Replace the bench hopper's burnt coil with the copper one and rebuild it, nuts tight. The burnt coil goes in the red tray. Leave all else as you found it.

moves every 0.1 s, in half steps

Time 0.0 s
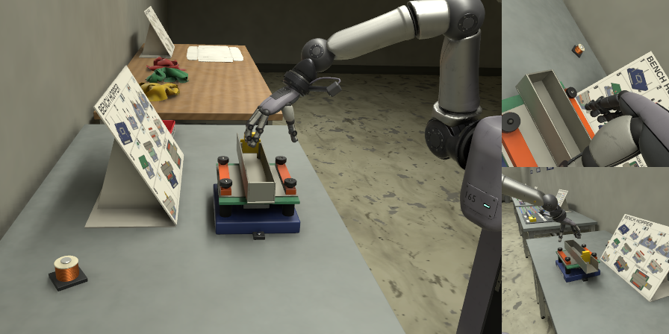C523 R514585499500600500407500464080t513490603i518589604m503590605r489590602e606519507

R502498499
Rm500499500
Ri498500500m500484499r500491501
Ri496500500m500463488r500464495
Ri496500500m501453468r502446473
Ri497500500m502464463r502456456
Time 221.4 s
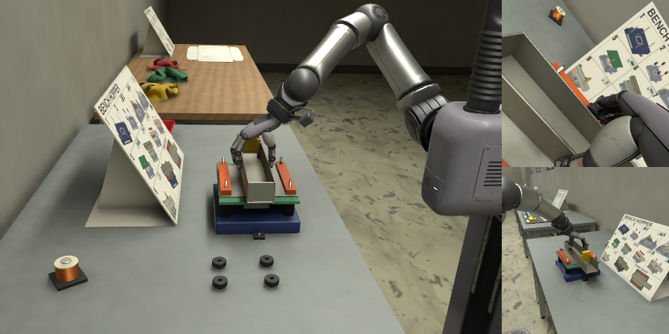C523 R505601504500600500400500491055t513505605i518573605m504572606r489572602e573528559

hold
Rt501514499i500491500m500494499r500497500
Rt502533493i500479497m500488497r500494500
Rt505549482i499469494m500482496r501491499
R501494497t505549481i499470493m500482496r500491499
R501482497t505550479i499468492m500480496r500491499
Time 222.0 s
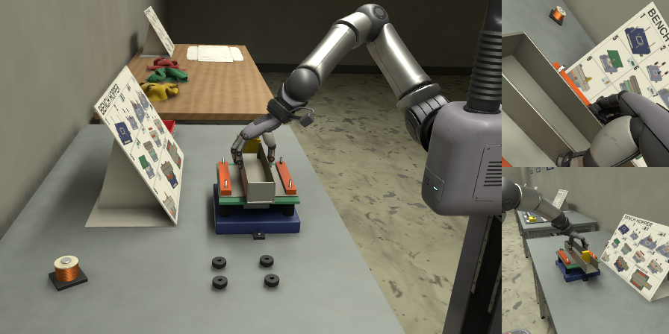C523 R505601504501600500400501491049t513509605i517571605m503571605r489571602e573528560

R502470499t505550478
R502458499r501491499
R501452497m501480495r501491499
R501446497
R501446497
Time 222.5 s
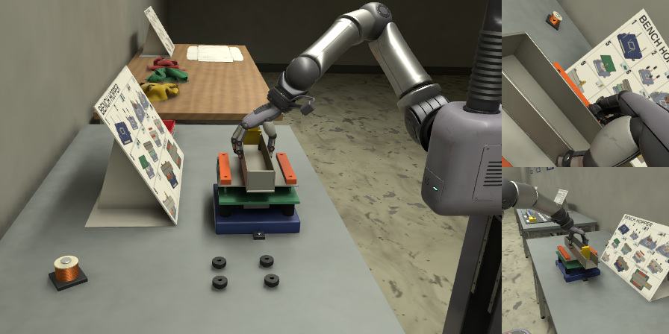C523 R505595504501600500400501491049t513509605i517571605m503571606r489571602e576528560

R501450497
R501458497
R503472497
hold
hold
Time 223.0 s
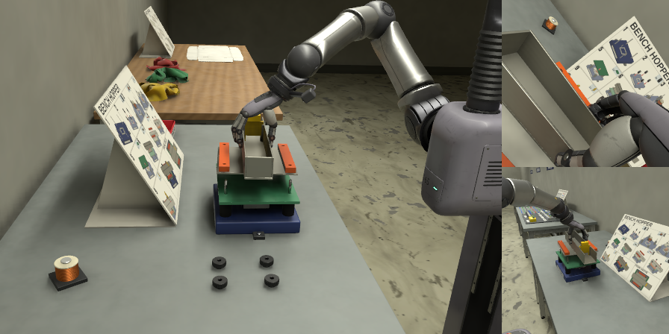C523 R505588504501600500400501491049t515509605i516571605m503570606r489570602e578527560

hold
R504492518e504512520
R502492539t502550478r501491499e508528544
R504492568501498502500e513554571
R505492585503498501500e516574587
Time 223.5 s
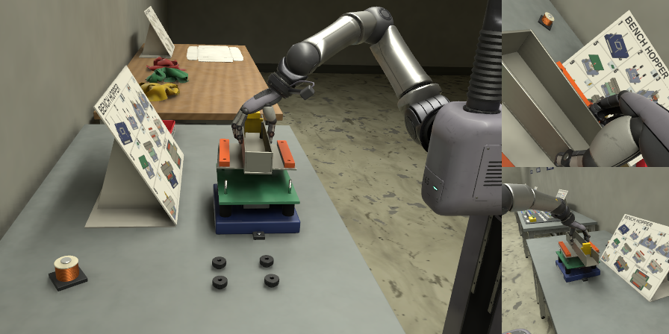C523 R504588509500600500400500491049t515509605i516571605m503570606r489570602e579531566

R506492595e520590590
R505492597502498499500e523596583
R506492599502498499500t501551478e527600575
R506492599e528600565
R506492599504498501500e528596554
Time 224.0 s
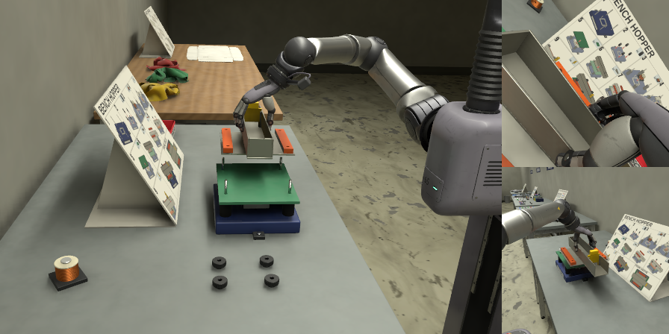C523 R505588532500600501401500489049t513509605i516571605m503570606r489570602e583551584

R506490599
R506490599504498499500
R506490599504498499500e530566526
R506492599e528564522
R506492599503498501500e527554516
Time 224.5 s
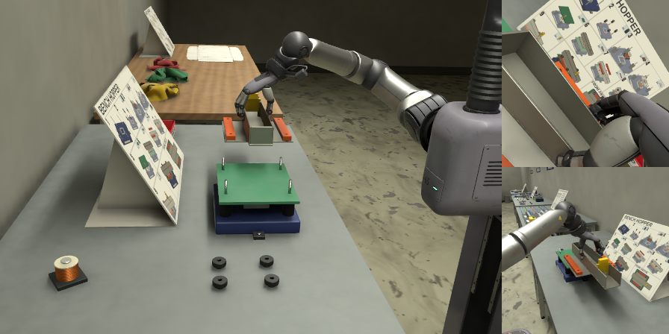C523 R506588554500600503401501488049t513509605i516571605m503570606r489570602e589567591

R506498599503498501500t501551478i501469492
R504504594504498501500
R504524581504498499500
R502542563
R503560541
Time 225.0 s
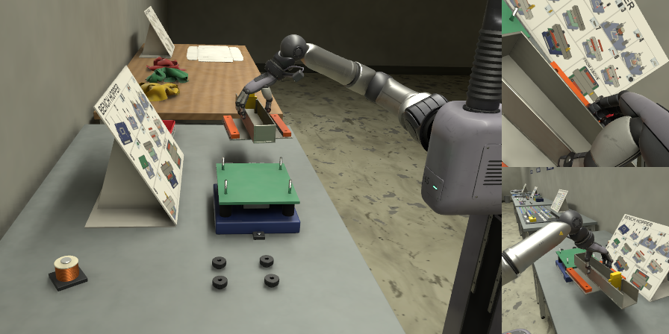C523 R506593572501600504401501486049t510508604i518570605m504571606r490571602e595576593

R502568527
R501574516
R500574513
R501574510
R501570510t505551478r500491499
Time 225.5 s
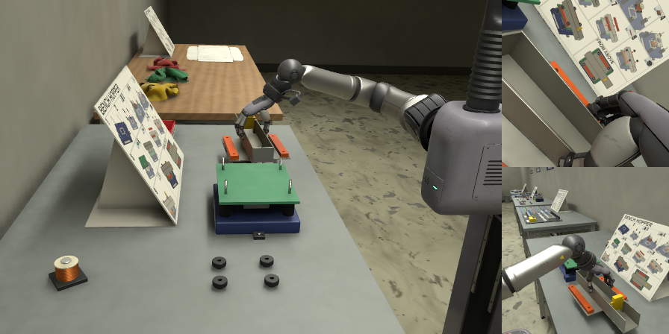C523 R506610576501600504401501486049t510508604i518570605m504571606r490571602e599583594

R502556506
R503542503
R502530499
R503524497t506551478
R501514497
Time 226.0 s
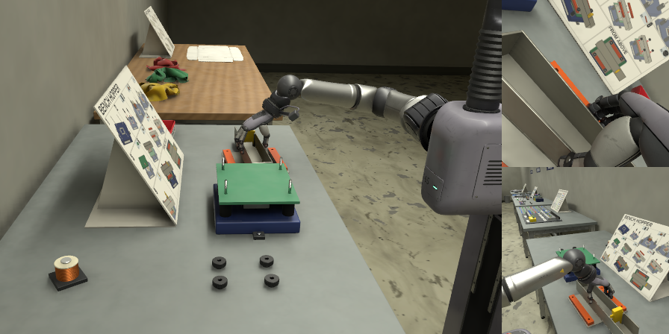C523 R506620577501600504401501486049t510508604i518570605m504571606r490571602e601586594

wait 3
R501500497t504541488i499477496m500485497r500493499
Rt501515498i500492499m500495499r500498500
Rt500499500i500501500m500501500r500501500
Rt500498500i500502500m500502500r500502500
Rt500497500i500503500m500503500r500503500
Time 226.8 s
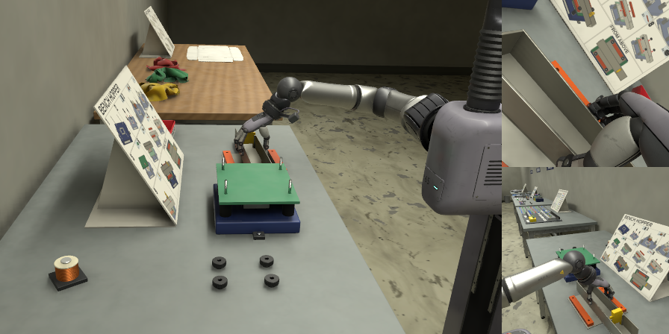C523 R506621577500600504401501486054t511506604i518572605m504572606r490573602e601586594

Rt500497499i500504500m500504500r500504500
Rt501489499i500512500m500511500r500511500
Rm500512499r500512500
R501498497t501493500i499507499m500506499r500507500
Rt501499501i499499500m500500499r500500499
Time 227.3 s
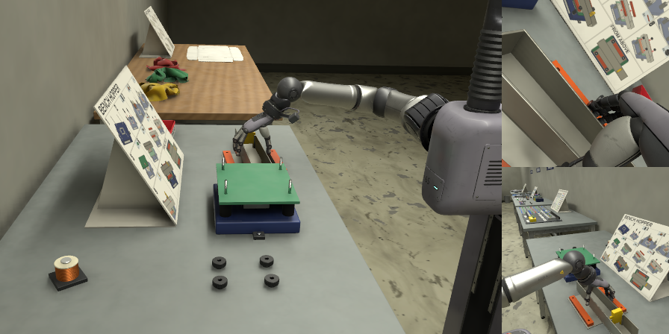C523 R506621577500600504401501486076t512495604i518584605m504584605r490585602e601586594

R501494497r500497500
R500478500i500498500
R500458500t500501500
R499434498t500501500
R499418498
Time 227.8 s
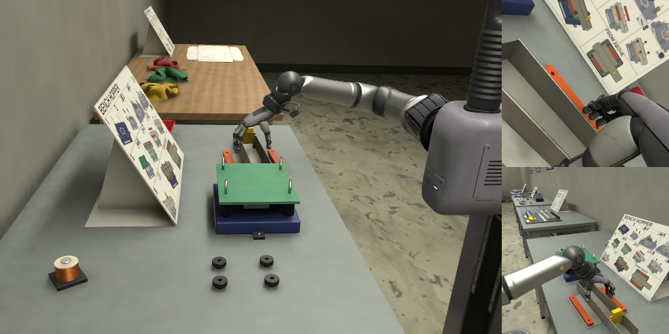C523 R506615577500600504401501486073t513496605i518581605m504582605r490582602e600585594

R501420497
R501432497
R501456497
hold
R499492498
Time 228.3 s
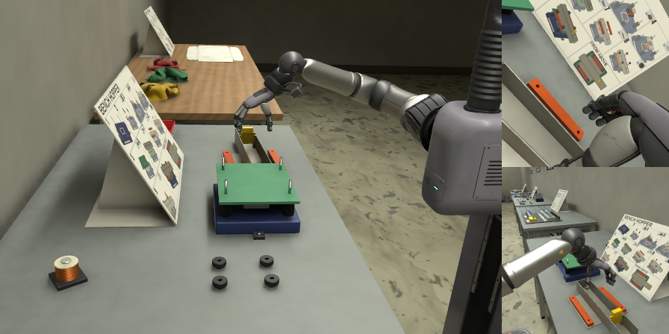C523 R506604577500600504401501486072t513497605i518581605m504582605r490582602e598582594

hold
hold
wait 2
Rt500499500i501502500m500501501r500494500
Rt500496500i501505500m500503501r500471493
Rt500494499i502507499m501506500r501455474
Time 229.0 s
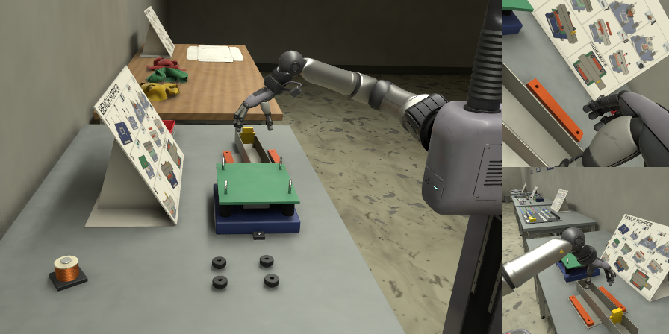C523 R506603577500600504401501486078t513494605i519586605m504584606r490564600e598582594

Rt500494499m501506500r502461459
Rr502480464
Rm501502500
Rr500499493
Rr500500495
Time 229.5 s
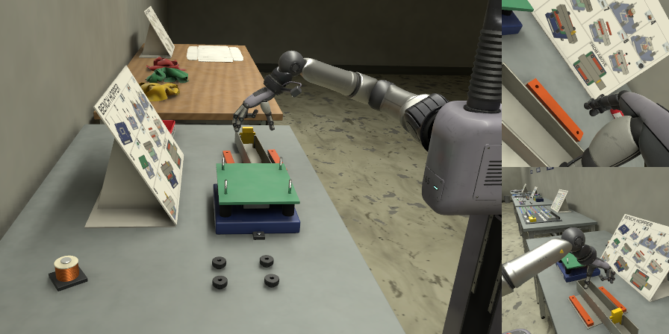C523 R506603577500600504401501486080t513489603i520589604m505589605r492533559e598582594

hold
hold
R496486480t500511501i500490501m500493500
R493472460498502501500t500517501i500485501m500488500
R486452433496504501500i500486501m500488500
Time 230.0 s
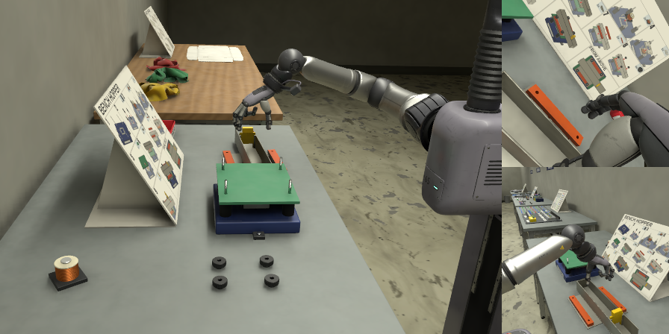C523 R505601573500600504401501487065t513501604i520577605m505581605r492534555e597580594

R482436413496504501500t500512500i500488500m500488500
R479428399496504501500t500514500i500488500m500488500
R481428397496504499500t500514500i500489500m500488500
R484440413496504499500t500512500i500488500m500488500
R488454432496504501500t500503500i500495500m500488500
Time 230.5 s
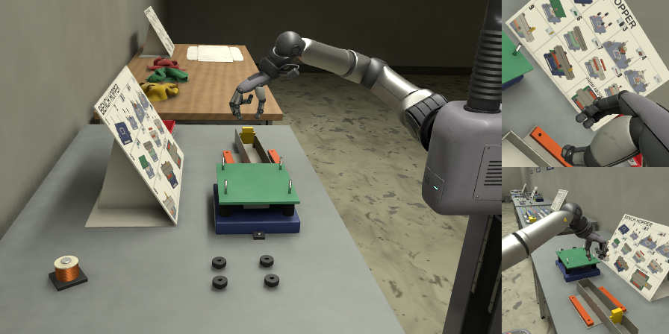C523 R501587554500600501401500490029t513519604i520560606m505563606r492534555e588566590

R493472460t500502500i500495500m500495500
R497486480t500499500i500499500m500499500
Rt501512497i499492498m500496498r500500499
Rt500502500i500499500m500497500r500500501
Rt501510498i500494499m500494499r500500499
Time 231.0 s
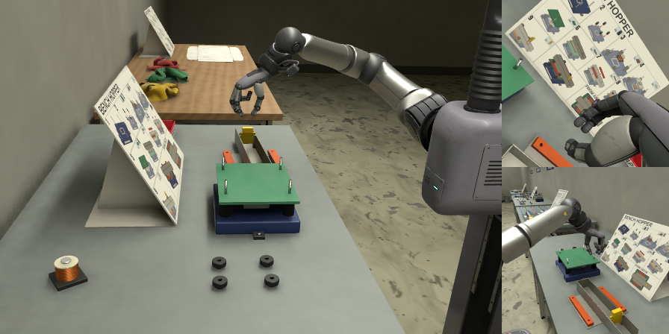C523 R500585551500600500400500491018t513525604i519555605m505556605r492534555e586562589

Rt502519493i499490497m499489496r500500498
Rt499497501i500502500m500501500r499500500 B497499502
Rr500500501 B489495508
Ri501508502 B477489517
B466483526
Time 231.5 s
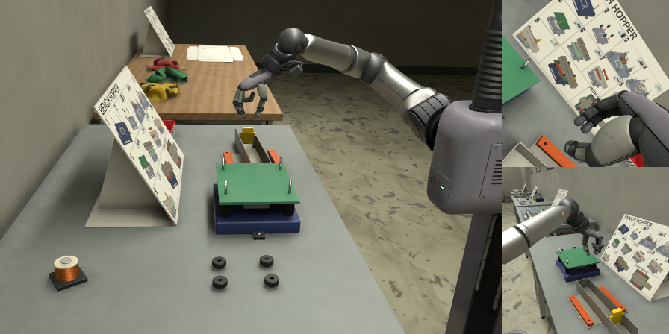C523 R504585550500600500401500487020t512523604i520556605m505556605r492534555e588562591

B456478533
B449475538
B445473542
B443471543
B444471542
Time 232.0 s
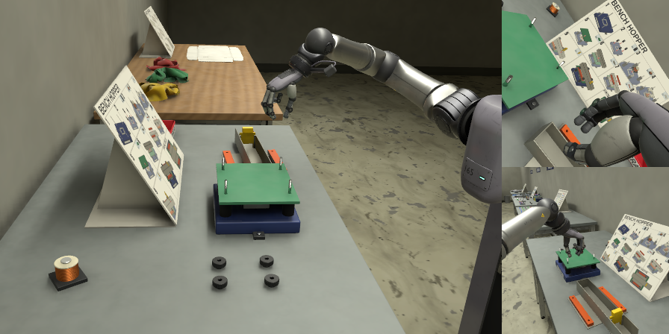C523 R520585548500600500403500474022t512522605i520556605m505557605r492534555e599562600

B448474540
B454477535
B462482528
B473487521
B485493512
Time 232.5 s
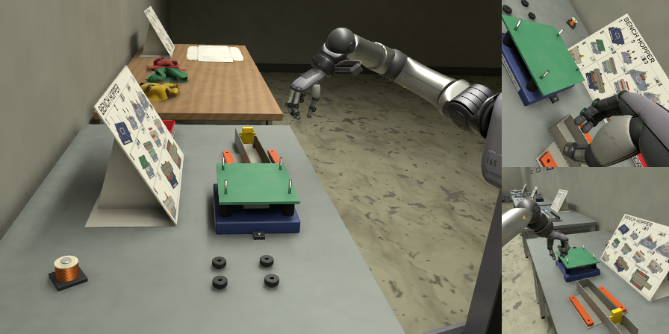C523 R536584549499600500407499463022t512522605i520556605m505557605r492534555e607562610

hold
hold
hold
hold
hold
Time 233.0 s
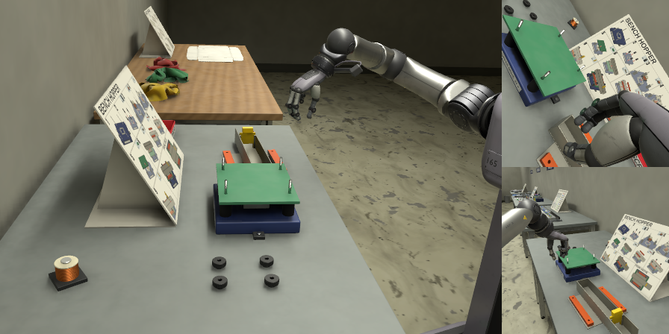C523 R536585549500600500407499462022t512522605i520556605m505557605r492534555e607562610

R501500497503498501500
R502502493511492503500
R501510485528478510500
R502518474551460515500
R504526463575438522500
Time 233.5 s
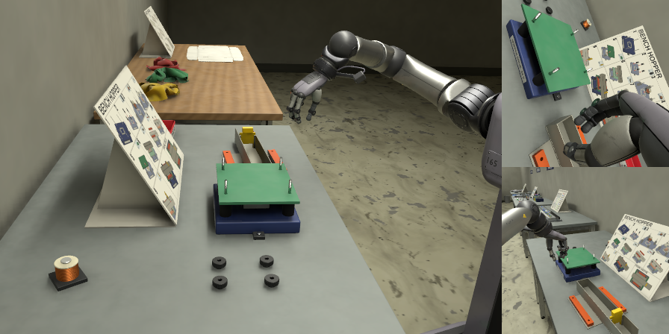C523 R536587547493598518414503449022t512522605i520556605m505557605r492534555e606560609

R504530450597418527500e465452451
R505532439618400530500e458448436
R507532426632388530500e453444421
R511532414640378529500e453444408
R518532401644374526500e456446401
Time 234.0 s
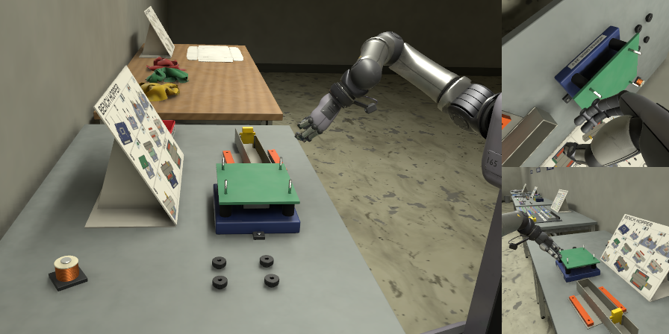C523 R535592535440549563462552423022t512522605i520556605m505557605r492534555e597548595

R525534393641374525500e460456397
R534536387634378523500e464466398
R542538391621388521500e470476404
R545536401603404518500e478484415
R545532420583422517500e483490430
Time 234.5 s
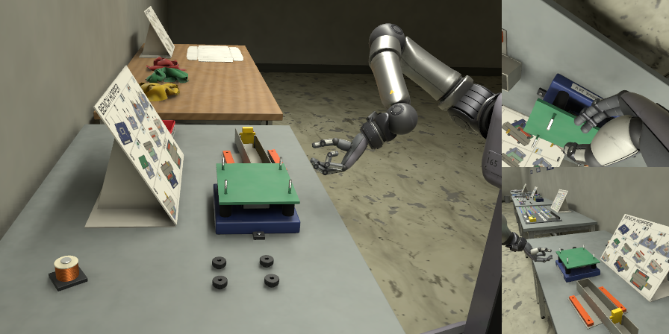C523 R540597513402498518494596474022t512522605i520556605m505557605r492534555e590541574

R537524441559444512500e489494449
R524514465534466508500e494498470
hold
R504502494
hold
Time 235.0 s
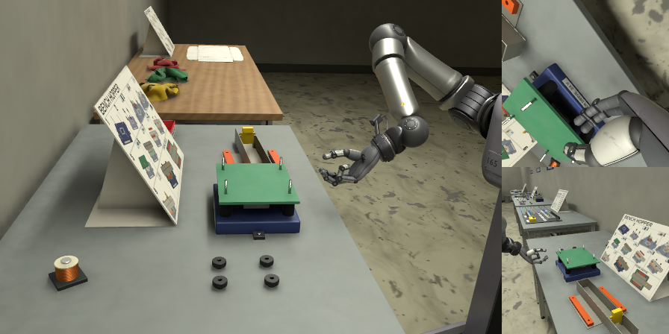C523 R545601504401491491491600499022t512522605i520556605m505557605r492534555e588540567

hold
R487510498
R469522496
R452536495
R443542494
R439540495e480530485
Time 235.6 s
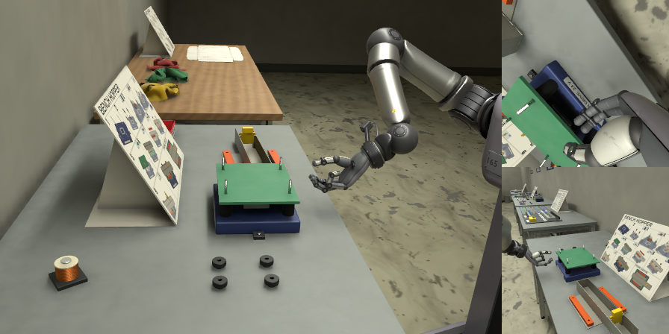C523 R538606504401491491492600499022t512522605i520556605m505557605r492534555e586543565

R441534494e481530487
R448524494e485526492
R454514494
R458506495
R461502496
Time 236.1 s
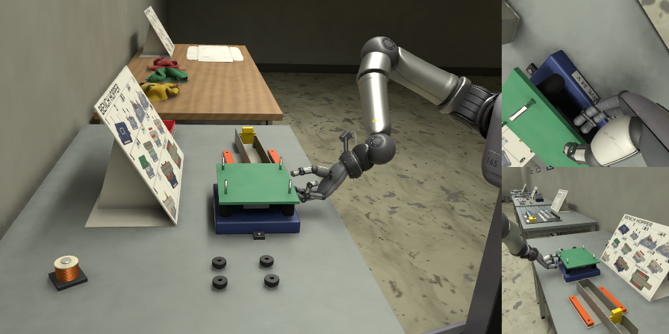C523 R527611503401491491491600499022t512522605i520556605m505557605r492534555e583548563

R460498494
R463498496
R473498496
hold
Rm500501501
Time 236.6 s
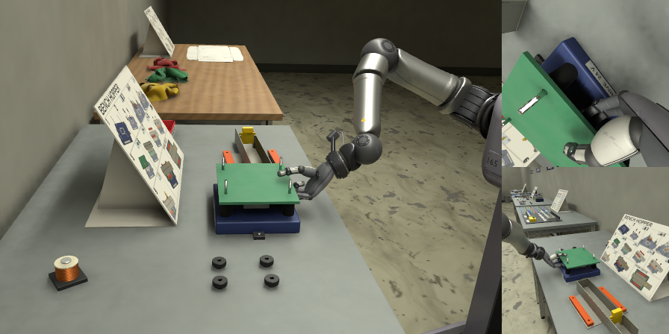C523 R520611502401492491492600499021t512522605i520556605m505556605r492534555e582549562

hold
Rm500502501
hold
Rt500506500i500495500m500495500
Rm500494500
Ri500495500
Rt500505500i500495500m500494500
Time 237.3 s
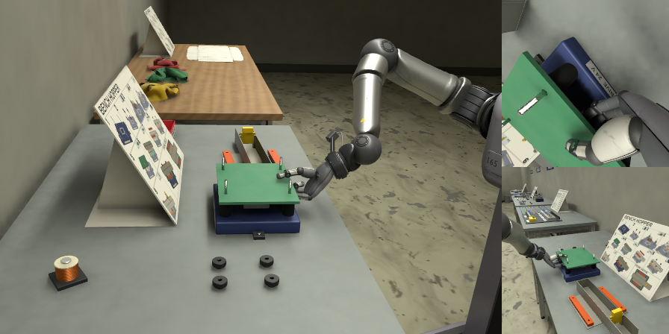C523 R520611502401492491492600499012t512527605i520552605m505551606r492534555e582549562

Rt500505500i500495500m500494500
Rt500505500i500495500m500494500
Rt500505500i500495500m500499499
Rt500502500i500498500m500497499
Rt502519492i498491496m499489494r500500499
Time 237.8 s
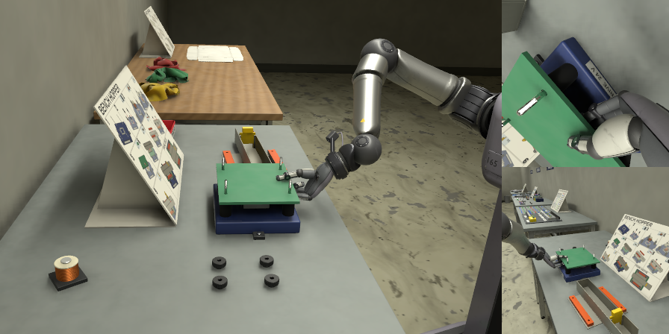C523 R520611502401492491492600499003t512531605i520547606m505548606r492534555e582549562

Rt506535478i496482490m498480488r500500497
Rt508544465i494476485m497475482
Rt508542466i495477486
R504496499501500504500t508542467i496476486m497475483r500500498
R504490499499500511500r500500498
R502486499497500516500r500500498
